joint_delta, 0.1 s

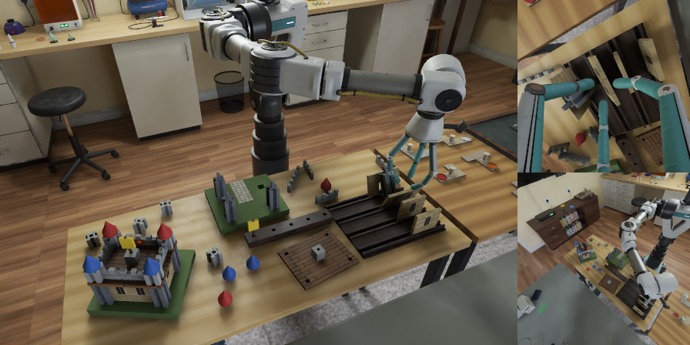R joints 99 12 -96 57 -82 90 -68, 634 28 108, -6 1 -100, 40 -92 -3, 34, tips 0 -23 199, 20 12 199, -20 11 199. Torso joints 276. Base. Camera 1082 -665 720, -69 38 -61, 51 86 -4

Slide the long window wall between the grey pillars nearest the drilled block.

R494496509483496509263501t500500500i500500500m500500500 B500500500
